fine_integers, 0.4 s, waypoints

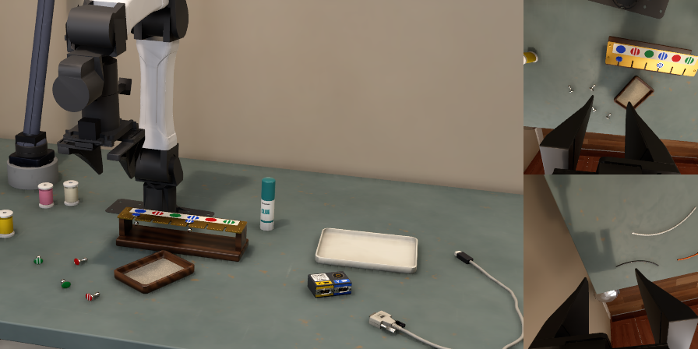R 397 -294 121, 4 5 -100, -2 100 5, 75. L 257 304 157, -4 0 -100, 0 100 0, 53. Camera 1477 875 661, -90 -24 -36, -27 96 3
39685,-29425,12148,-299,30984,746,7500,25702,30389,15674,-41,-31036,-69,5300

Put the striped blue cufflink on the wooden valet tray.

39685,-29429,12148,-299,30984,746,7500,20364,39227,9127,610,-31179,31,2891
